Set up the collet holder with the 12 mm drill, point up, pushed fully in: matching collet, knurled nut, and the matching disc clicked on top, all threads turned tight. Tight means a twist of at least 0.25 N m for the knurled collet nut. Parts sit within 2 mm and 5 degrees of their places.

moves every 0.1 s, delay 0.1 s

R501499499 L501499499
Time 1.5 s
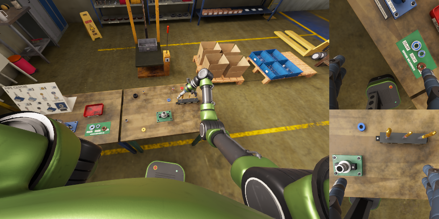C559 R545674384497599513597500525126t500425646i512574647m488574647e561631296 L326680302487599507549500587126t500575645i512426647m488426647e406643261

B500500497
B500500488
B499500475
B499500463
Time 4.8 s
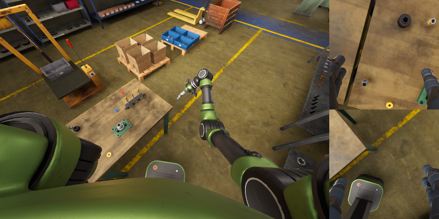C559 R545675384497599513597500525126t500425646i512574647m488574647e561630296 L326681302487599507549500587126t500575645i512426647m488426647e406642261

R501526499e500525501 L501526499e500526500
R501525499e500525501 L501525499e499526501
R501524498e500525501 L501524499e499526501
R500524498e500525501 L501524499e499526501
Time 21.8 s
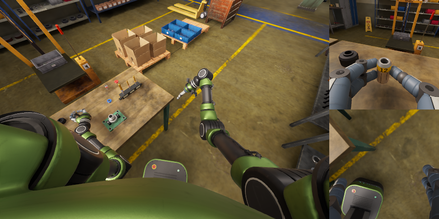C559 R545674384497599513597500525126t500425646i512574647m488574647e560631296 L334678346416525547549501587017t500517644i512482647m488483646e443653254

L500507500498500497500
L500509500498499497500
L501510499498499497500t500482493i500519493m500517493
L501508499
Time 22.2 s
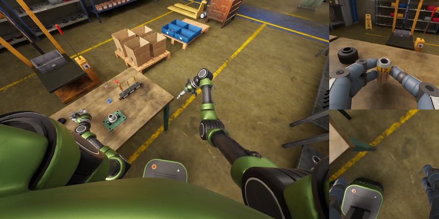C559 R545674384497599513597500525126t500425646i512574647m488574647e560631296 L334681346416529547549501587017t500517644i512482647m488483646e442653255

L501506499
hold
hold
hold
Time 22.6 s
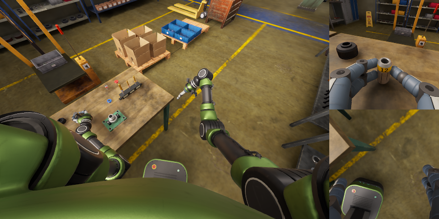C559 R545674384497599513597500525126t500425646i512574647m488574647e560631296 L334684346417531546549501587017t500517645i512483647m488483646e442653255

L500499499t500486494i500513495m500512495
Lt500495499i500505499m500504499
Lt500501500i500499500m500499500
Lt500502500i500498500m500498500
Lt500503500i500497500m500497500
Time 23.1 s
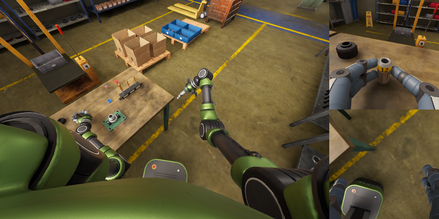C559 R545674384497599513597500525126t500425646i512574647m488574647e560631296 L334684346417531546549501587021t500519645i512481647m488482646e441653255

Lt500504500i500496500m500496500
Lt500511500i500489499m500490500
L501499499
Lt500507500i500493500
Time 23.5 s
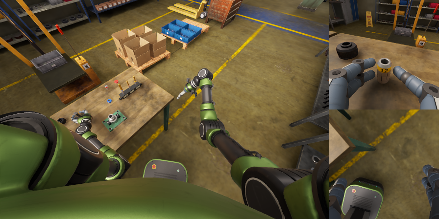C559 R545674384497599513597500525126t500425646i512574647m488574647e560631296 L334684346417531546549501587034t500526645i512475647m488476646e441653255

Lm500496500
hold
L501498499
L502497498
L505495496
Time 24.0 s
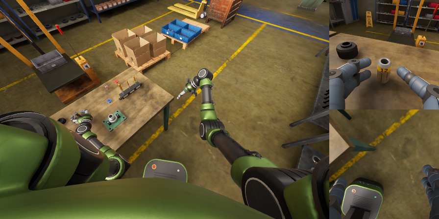C559 R545674384497599513597500525126t500425646i512574647m488574647e560631296 L334684346417531546549501587044t500531645i512470647m488470646e441653255

L508492495t500496500i500505500m500503501
L509491494500500498500t500497499i500503499m500502500
L508490494499500495500t500490498i500508498m500507499
L506490495497500491500t500498500i500502500m500502500
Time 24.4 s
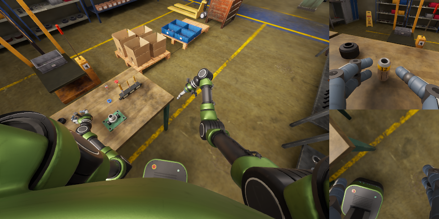C559 R545674384497599513597500525126t500425646i512574647m488574647e560631296 L336682345417532546549501587038t500528645i512473646m488472646e444653254

L503490496496500488500t500492498i500507499m500507499
L500491497494499485500t500503501i500499501m500500501
L498491498493498483500
L497491500492498481500
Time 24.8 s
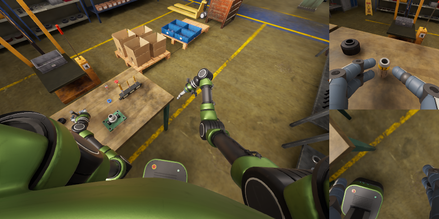C559 R545674384497599513597500525126t500425646i512574647m488574647e560631296 L337679344423546544548498588030t500523644i512477646m488476646e443653254

L496491500492497479500
L495489501491497478500
L495489502491496478500
L495489503490496478500
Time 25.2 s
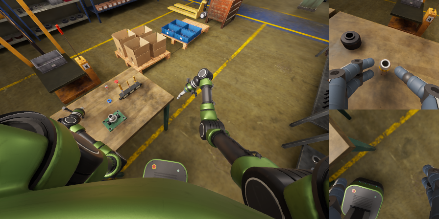C559 R545674384497599513597500525126t500425646i512574647m488574647e560631296 L336677344435567536545495589034t500527645i512475647m488475647e436652259

L495489503490496478500
L495488503490497478500
L494487503490497478500
L495488504490496478500
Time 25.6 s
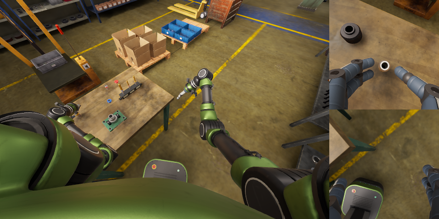C560 R545674384497599513597500525126t500425646i512574647m488574647e560631296 L335674345454585524540495592034t500527645i512475647m488475647e424649267

L495488504490496479500
L496489503490496479500
L496489503491497480500
L497490502491497482500
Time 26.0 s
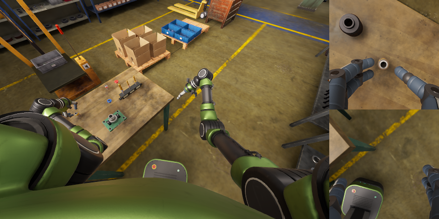C560 R545674384497599513597500525126t500425646i512574647m488574647e560631296 L333671346477597512534497594034t500527645i512475647m488475647e411642275

L498491502492497483500
L499492501493497486500
L499493500495498489500
L500495500497499493500
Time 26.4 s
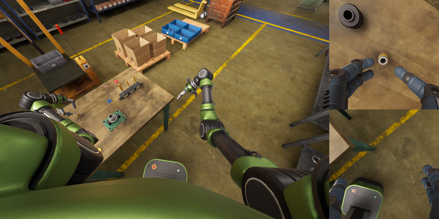C560 R545674384497599513597500525126t500425646i512574647m488574647e561631296 L333668347496600502530499595034t500527645i512475647m488475647e401634282

L500497499
hold
hold
hold
L501503499
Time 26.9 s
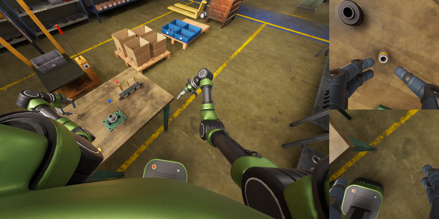C560 R545674384497599513597500525126t500425646i512574647m488574647e561631296 L333668347500600500530500595034t500527645i512475647m488475647e398631283

L500508499
L500515500
L500519500500500501500
L500521500
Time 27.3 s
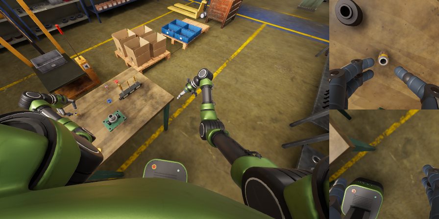C560 R545674384497599513597500525126t500425646i512574647m488574647e561631296 L333671347500600500530500595034t500527645i512475647m488475647e398631283

L501520499
L501517499
L501513499t500497500i500504500m500505500
L501508499t500496500i500505500
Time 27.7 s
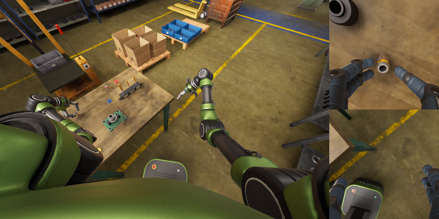C560 R545674384497599513597500525126t500425646i512574647m488574647e561631296 L333678347500600500530500595034t500527645i512475647m488475647e399632283

Lt500496500i500505500m500506500
Lt500496500i500505500m500506500
Lt500496500i500505500m500506500
Lt500496500i500505500m500506500
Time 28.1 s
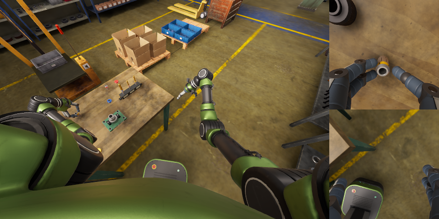C560 R545674384497599513597500525126t500425646i512574647m488574647e561631296 L332680347500600500530500595023t500522645i512481647m488482647e399633283

Lt500496500i500505500m500506499
Lt500496500i500505500m500506499
Lt500499500i500501500m500502500
L501497499t500494498i500505498m500506498
L501494499t500487495i500509496m500510496
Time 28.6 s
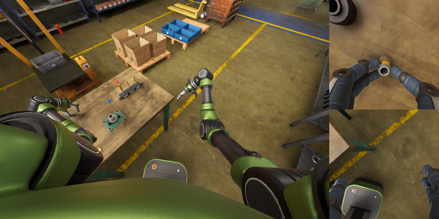C560 R545674384497599513597500525126t500425646i512574647m488574647e561631296 L332680347500600500530500595017t500519646i512485647m488486647e399633283

L505488498500499500500t500484493i500512495m500513494
L513483497m500512495
L525479496500498500500t500485494i500513495m500513495
L536476495500498501500
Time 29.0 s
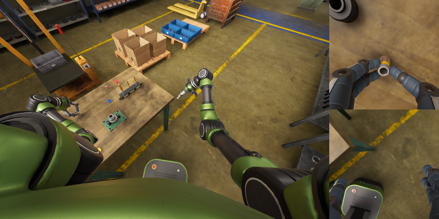C560 R546674384497599513597500525126t500425646i512574647m488574647e561631296 L335676347500600500529500596014t500517644i512485646m488487647e400633282

L546475494499497501500
L554474492499497501500
L559475491499496501500
L563475491499496501500
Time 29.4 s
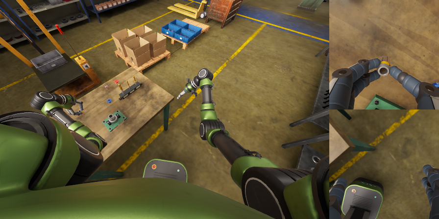C560 R545674384497599513597500525126t500425646i512574647m488574647e561631296 L350668345498600500526501597014t500517644i512485646m488487647e410640279

L566477490499495500500
L567479490499495500500
L567482489499495500500
L566485489500496501500
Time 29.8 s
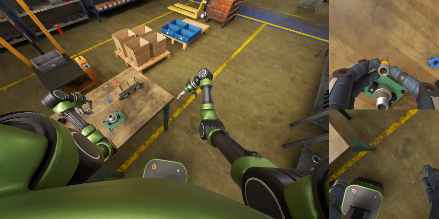C560 R545674384497599513597500525126t500425646i512574647m488574647e560631296 L373661342497600499520502598014t500517644i512485646m488487647e423647274

L563489489500496501500
L559493490500497500500
L551496491499497500500
L542499492
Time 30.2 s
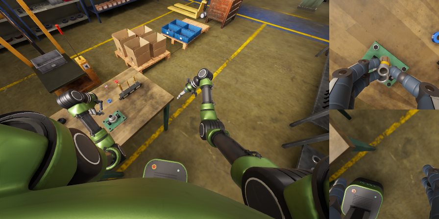C560 R545674384497599513597500525126t500425646i512574647m488574647e560631296 L394657339496600498516502599014t500517644i512485646m488487647e435651267

L530501494
L517501496500499499500
hold
hold
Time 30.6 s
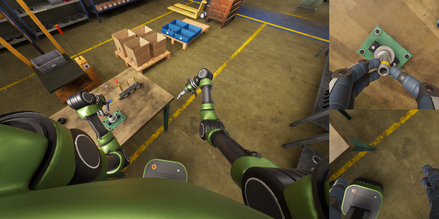C560 R545674384497599513597500525126t500425646i512574647m488574647e560631296 L403658338496600497514503599014t500517644i512485646m488487647e440652262

hold
L501499499500500499500
L502499498499500498500
L503499498499500497500
L502499498499500496500
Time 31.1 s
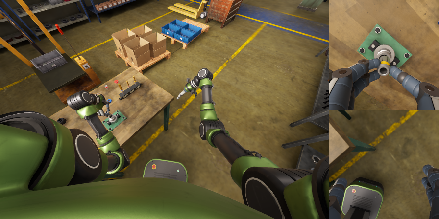C560 R545674384497599513597500525126t500425646i512574647m488574647e560631296 L404658338497600497514503599014t500517644i512485646m488487647e440652262

L502501499
L501502499
L501505499
L501507498
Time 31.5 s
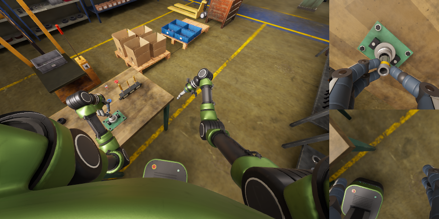C560 R545674384497599513597500525126t500425646i512574647m488574647e560631296 L404659337501600496514504599014t500517644i512485646m488487647e440652263

L501511498
L500513499
L500515499
L501515499
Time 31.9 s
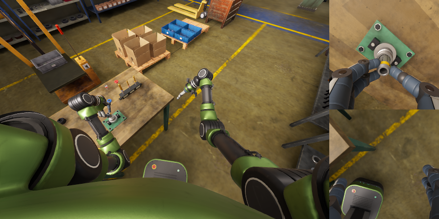C559 R545674384497599513597500525126t500425646i512574647m488574647e560631296 L404662337501600496514504599014t500517644i512485646m488487647e441652261

L501513499
L501510499
L501507499
L501505499
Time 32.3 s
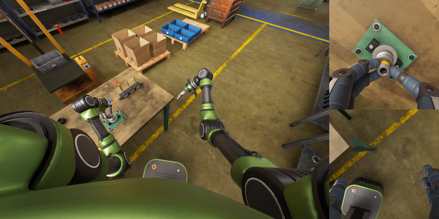C559 R545674384497599513597500525126t500425646i512574647m488574647e560631296 L404667337501600496514504599014t500517644i512485646m488487647e443653259

hold
hold
hold
Lt500493498i500507498m500507498
